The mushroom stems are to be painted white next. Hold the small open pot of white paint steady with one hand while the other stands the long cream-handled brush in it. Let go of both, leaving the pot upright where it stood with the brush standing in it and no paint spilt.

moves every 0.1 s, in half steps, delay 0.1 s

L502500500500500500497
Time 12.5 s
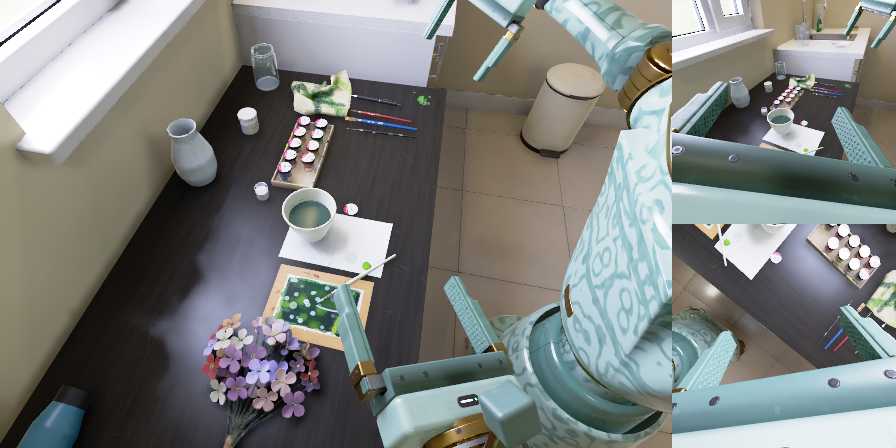C554 R549599404459590488439482577110e606592458 L515590293475508597593530522110e567638207

R492504499 L503506506496502500500
R480512500498500500495 L502518518488504503494
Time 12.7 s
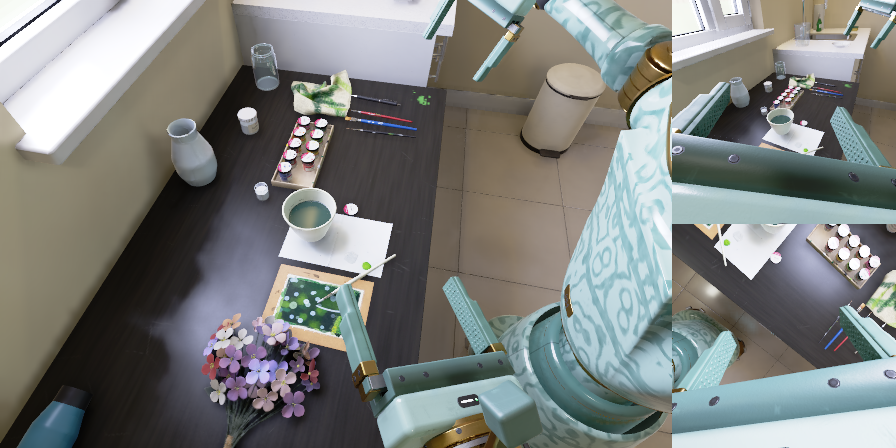C554 R549599404459590488439482577110e606592458 L515590293475508597593530521107e567638207

R466520499494500503500 L503534532479506506500
R454528501492500503496 L504546542471508507495
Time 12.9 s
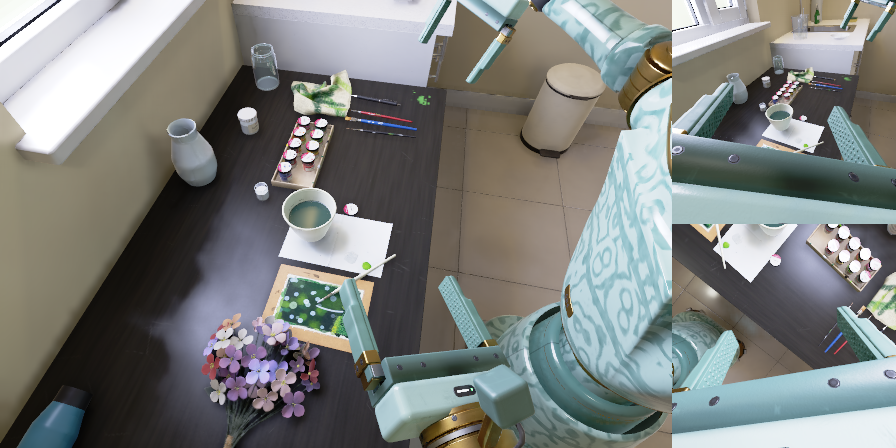C554 R546601404459590487439483577105e605593457 L515593295477513596593533518101e566637207

R446532499494500503500 L507550548467510507500
R444534500494498503496 L507552548467510507494
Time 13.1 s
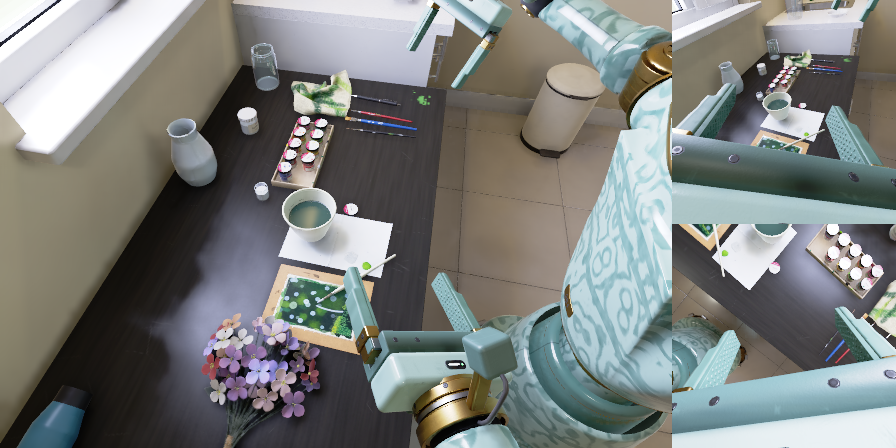C554 R540605404458589485439484578101e604596457 L516599301480524595592537510096e564633206

R444534500492498505500 L507554548467510507500
R446534499492500505497 L509554547465510510494
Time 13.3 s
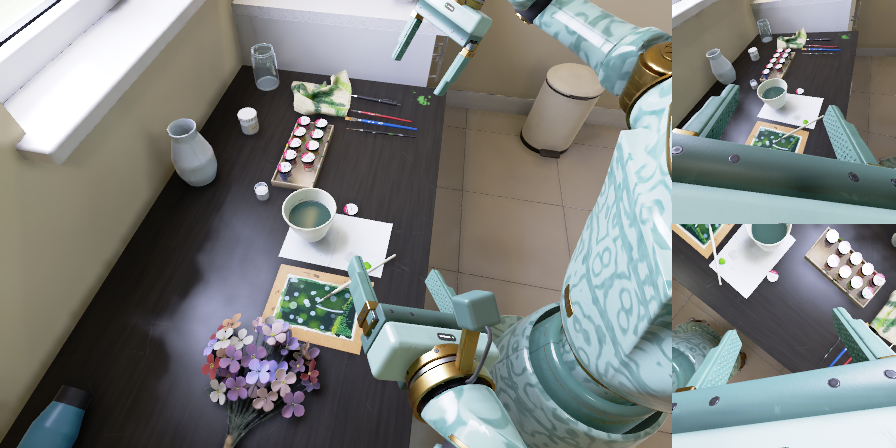C554 R534608404457589482438486577097e602598456 L517605306482535592591541502090e560629206

R446534499494500503500 L509554547465510510500
R445532497494500503496 L507554546467510507493
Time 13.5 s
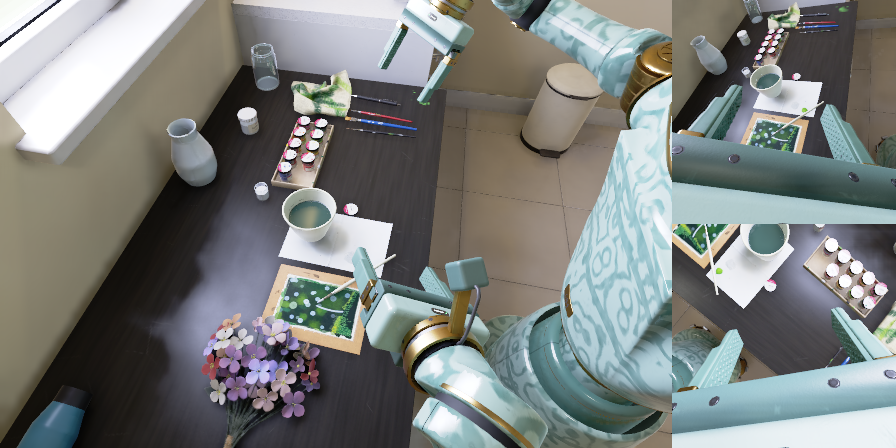C554 R528612404456588480438487578094e600601455 L517611311484546587590544493084e555626209

R443532498494500505500 L507554546467510507500
R445534497492500505496 L509552545467510509494
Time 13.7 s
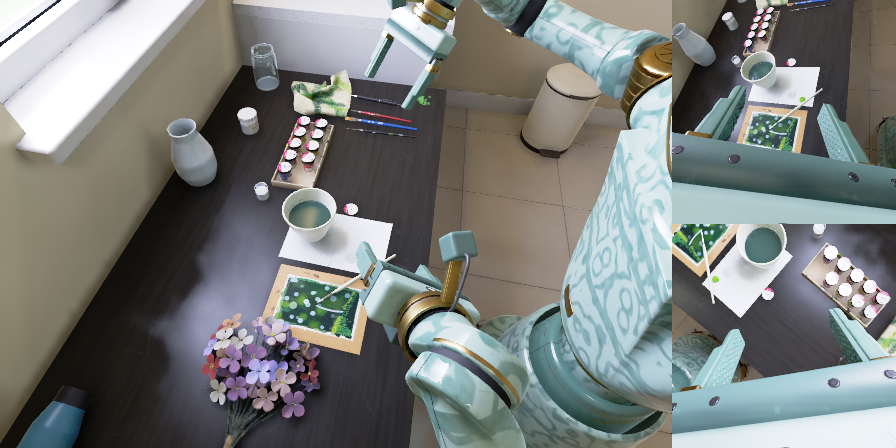C554 R522616403456587478438488578090e597604454 L518617316486557581588545484077e549624213

R446534499492502503500 L509552545467510509500
R446534499494502503497 L506552544467510509494
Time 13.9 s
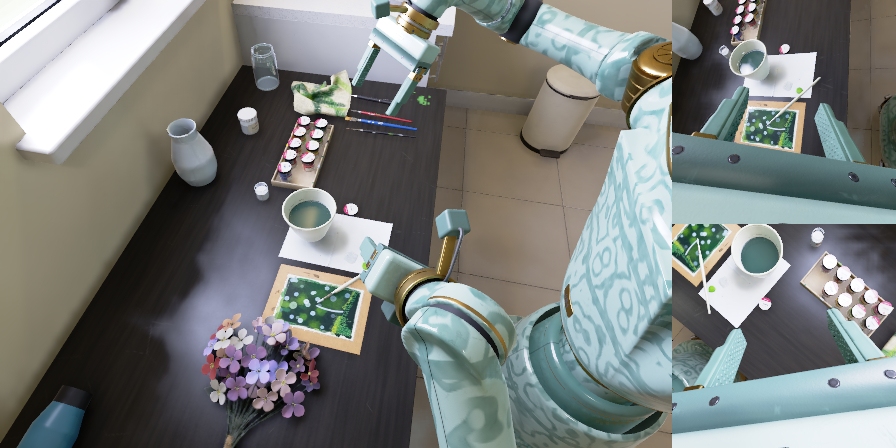C554 R516620403455586475438490578086e594607452 L519623321487566574585545475071e544622218

R445534497494500503500 L506552542467510509500
R445534497494500505496 L508552539467510509493
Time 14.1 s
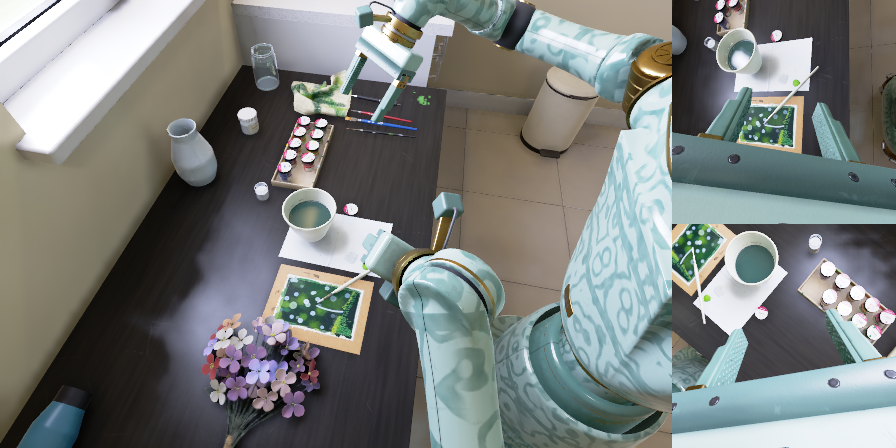C554 R509624403454585473439492579083e591609451 L519629326487574566583544466065e538620224

R447534497494502505500 L508550539467510509500
R447534497494502503495 L506550540467510509493
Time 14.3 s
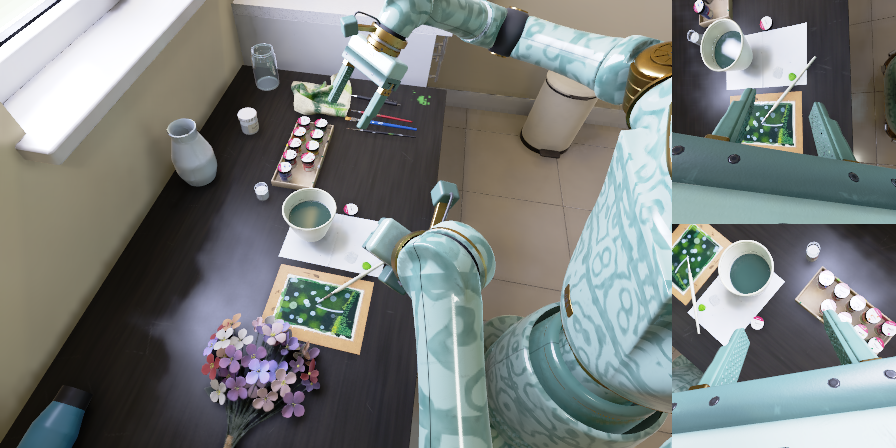C554 R503628403453584472439493579079e589612448 L520635330487582556580542457058e534618231

R445534497494500503500 L506550538467510511500
R445536497496500504496 L506550536467508511493e473482575
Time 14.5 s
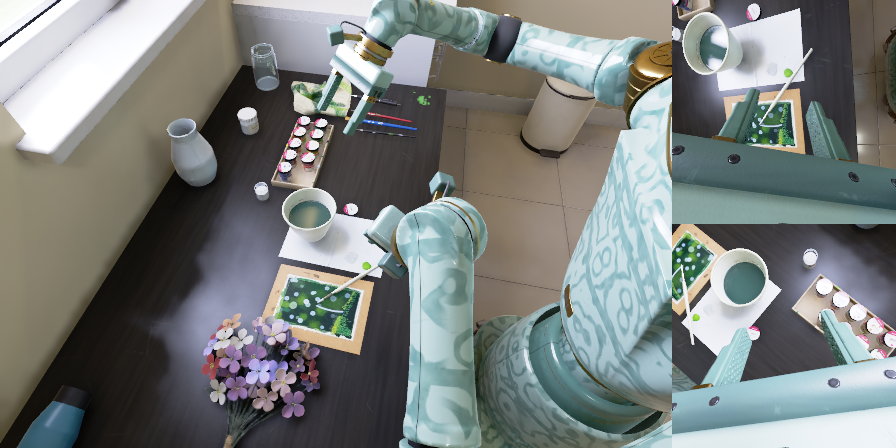C554 R497632402453583470439494579074e586614446 L520640335486588546576539448051e530616239

R447536495496502504500 L505548534467508509500
R447536495494502503495 L505546532467510509493
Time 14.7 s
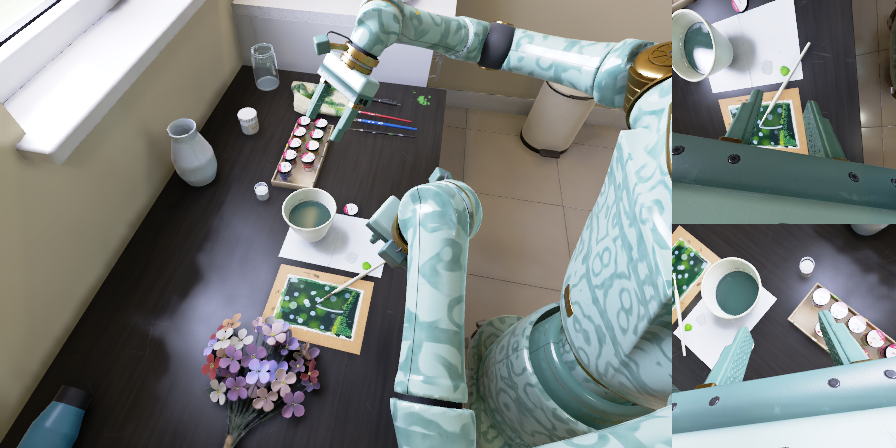C554 R491636402452582469439495579070e582616443 L521646339483592535573535441044e527613247

R449536495494502503500 L505546530467510511500
R449536495494504505495e472524465 L505546528467510511493
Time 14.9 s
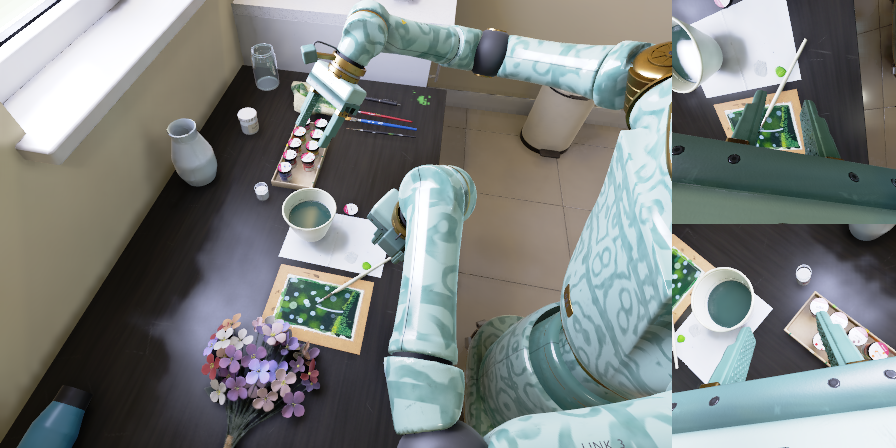C554 R485640402451581467440496580065e579618440 L521651342481595523569530434037e525611256

R449538495494504505500 L502544524467508511500
R449540495496504502496 L502544520467508511500e500460580
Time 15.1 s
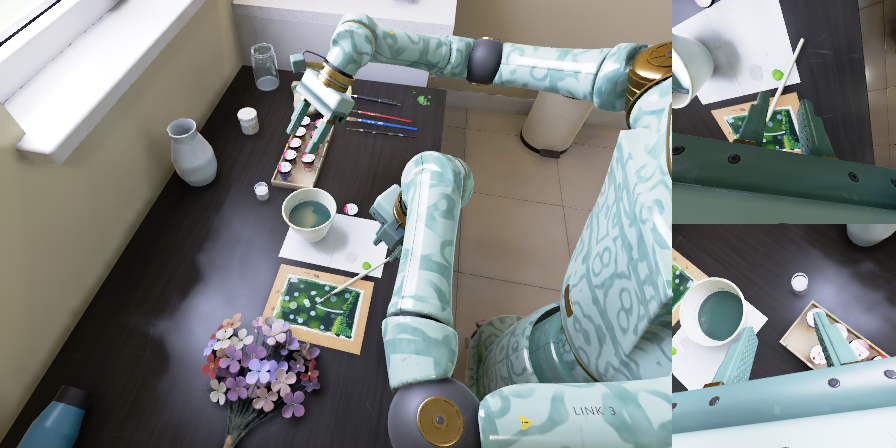C554 R480644401450579466441497581060e576620436 L522657345478597512566524428030e524608265

R451540495496504502500 L502544516467510511500e506458580
R453540493494504505500 L499540514467508511500
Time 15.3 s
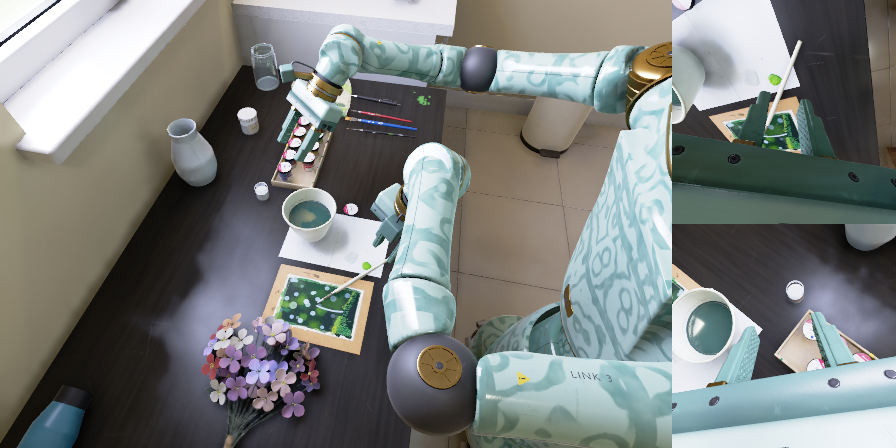C554 R474649400449579465442499581056e573622432 L521662347473596500562517424030e524604274

R457540492496504504500 L499536510469508511500
R461538492496506504500 L500534504471508509500
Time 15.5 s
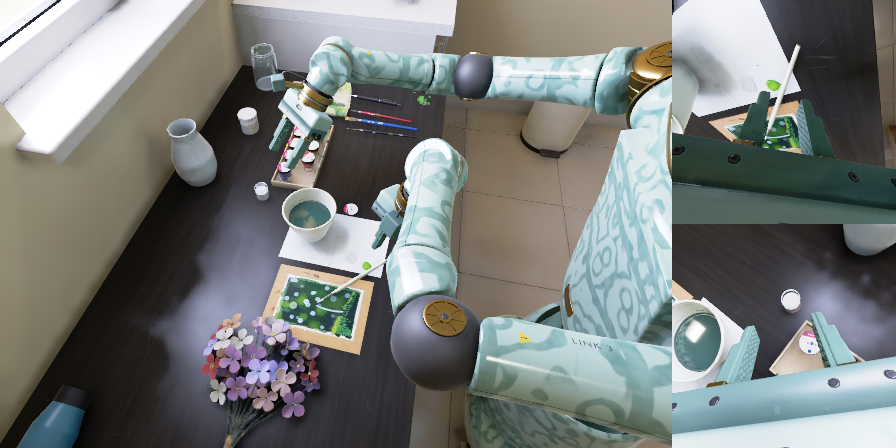C554 R469654400448577464443500582056e570623427 L521666349469594489559510420030e525601283

R471530491 L498528500477506508500e517490551
R483524494498504502500 L498522500486504505500e512492535
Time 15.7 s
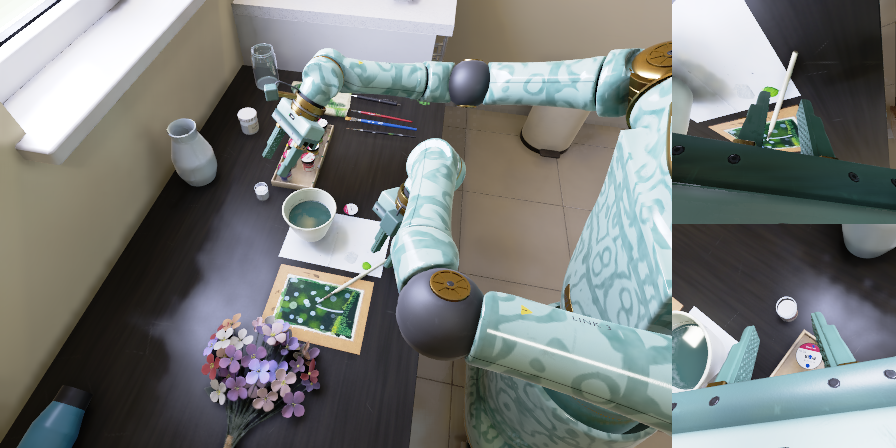C554 R465658399446576464445500583056e567624423 L521670349465592479557503418030e527600290

R492514497 L500514500492502503500e506498518
Le503500508
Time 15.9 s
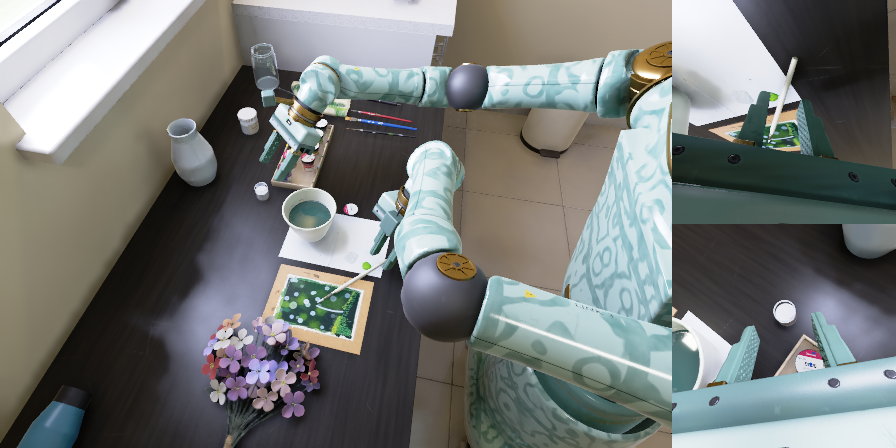C554 R464661398445576464446500584056e566625421 L520673349464590476556500417030e529599294

L502500500
hold
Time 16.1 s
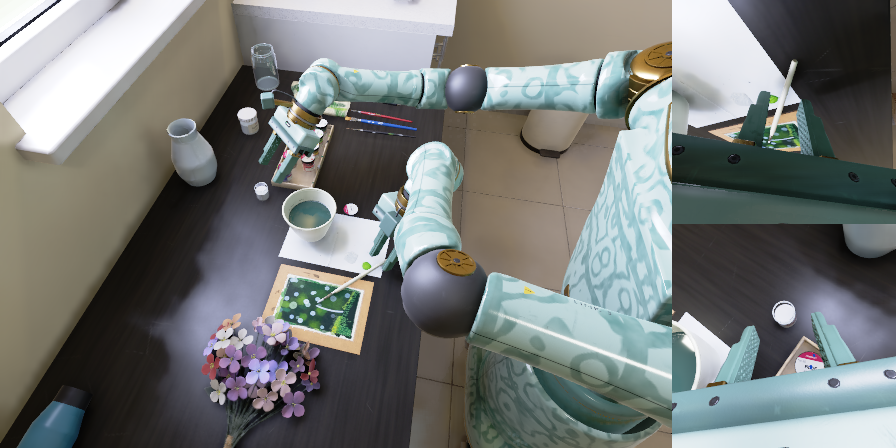C554 R463661398445576464446500584056e566625420 L520673349463590475556500417030e529599295

hold
hold
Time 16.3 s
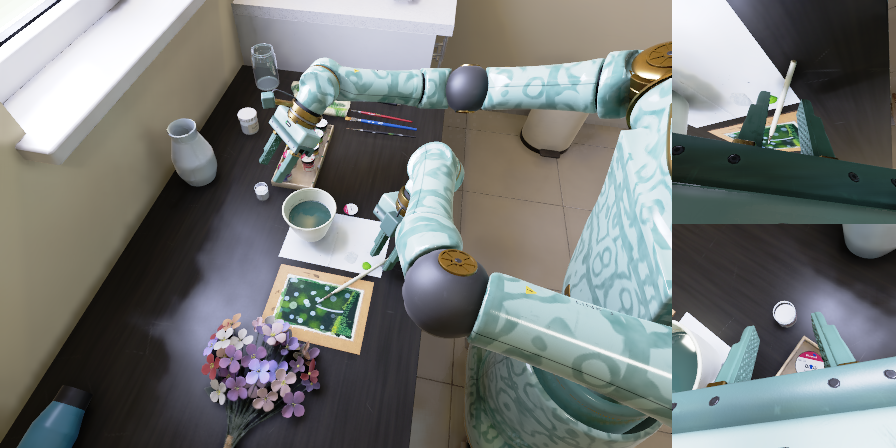C554 R463661398445576464446500584056e566625420 L521673349463590475556500417030e529599295

hold
R500496500
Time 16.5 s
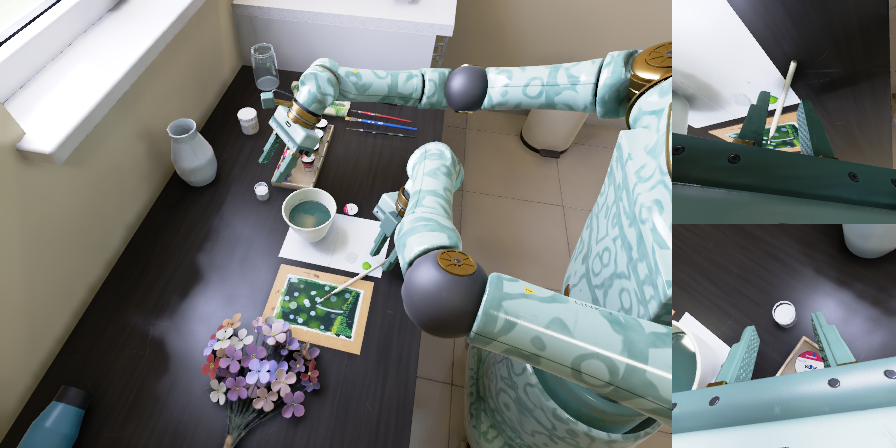C554 R463661398445576464446500584056e566625420 L521673349463590475556500417030e529599295

R500496500
hold
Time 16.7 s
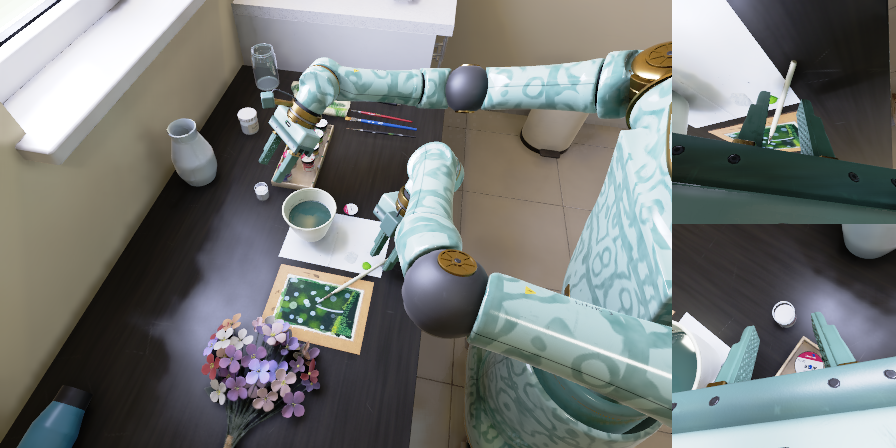C554 R463661398445576464446500584056e566625420 L521673349463590475556500417030e529599295

hold
L500500500
L500504500
L500508500
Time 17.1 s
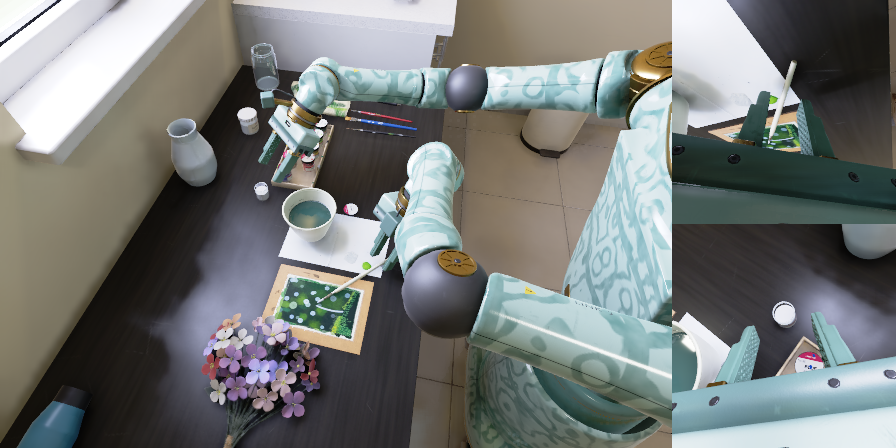C554 R463661398445576464446500584056e565625420 L520673349463590475556500417030e529599295

L500510500502498500500
L500512500
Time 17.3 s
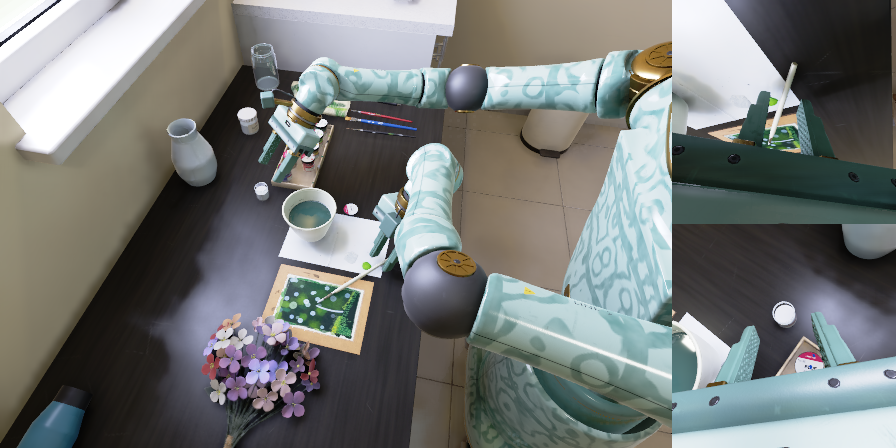C554 R463661398445576464446500584056e565625420 L520674349463590475556500417030e529600295

L500510500
L502510500
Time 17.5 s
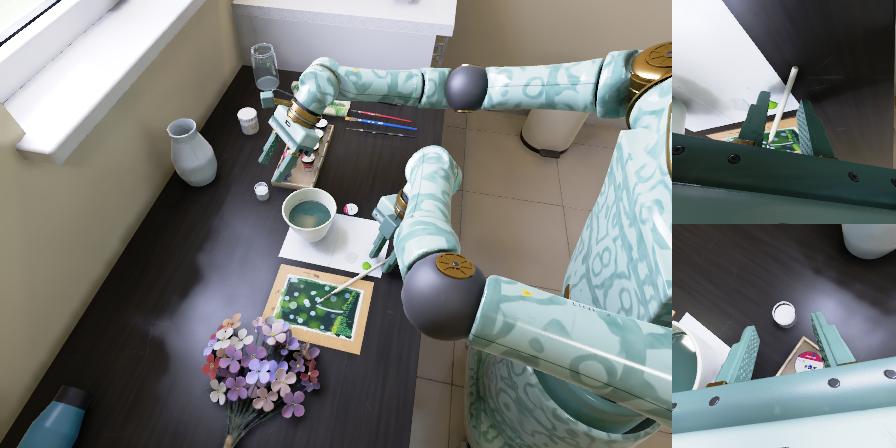C554 R463661398445576464446500584056e565625420 L520676349464590476556500417030e529601295

L502510500
L502498500
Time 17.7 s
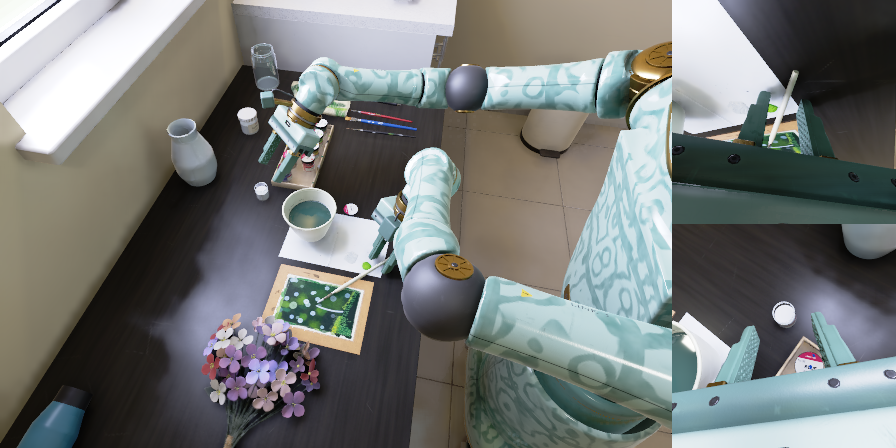C554 R463661398445576464446500584056e565625420 L520676349464590476556501417029e529602295

hold
hold
